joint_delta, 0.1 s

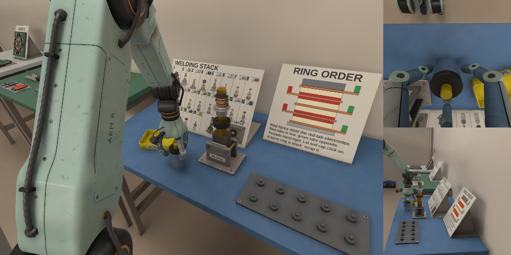R joints -24 20 112 -8 38 -30, 386 178 60, -1 -1 -100, 50 87 -1, 63, tips 0 -40 147, 34 20 147, -34 20 147. Torso joints 161. Base. Camera -42 -220 559, 66 50 -57, 55 -83 -8

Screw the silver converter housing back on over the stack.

R501506503498489502501t500500500i500500500m499500500 B500500500
